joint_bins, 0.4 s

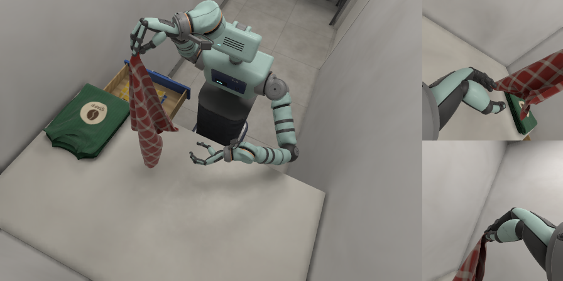R joints 160 31 -85 37 79 -117 115, 594 -140 1474, 75 -33 -57, 25 -66 71, 0, tips 12 38 105, 18 41 105, 4 37 104. L joints 65 49 -24 107 99 -52 106, 576 30 1045, -17 -98 -5, -94 14 31, 35, tips 13 -16 104, 18 -63 105, 3 -63 105. Torso joints 134. Base. Camera 937 171 1898, -44 -11 -89, -42 90 10

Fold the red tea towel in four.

128 128 128 128 128 128 128 1 128 128 128 128 128 128 128 128 128 128 128 127 131 121 130 135 110 128 128 128 128 128 128 128 128 128 128 128 128 128
